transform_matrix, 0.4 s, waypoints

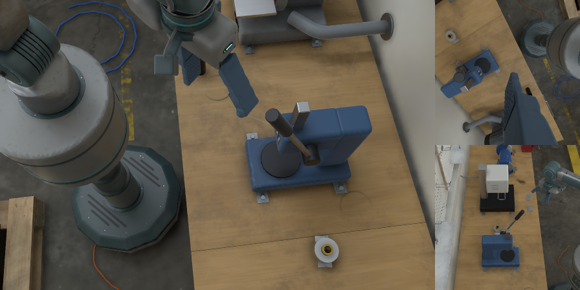R 124 -433 650, 0 0 -100, 0 100 0, 90. Camera -110 -659 1179, 29 23 -93, 62 -79 0
matrix: -1.000 0.000 -0.001 0.124 0.000 1.000 0.001 -0.433 0.001 0.001 -1.000 0.650; gripper: 0.090

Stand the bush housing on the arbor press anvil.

matrix: -1.000 0.000 -0.001 0.126 0.000 1.000 0.001 -0.445 0.001 0.001 -1.000 0.626
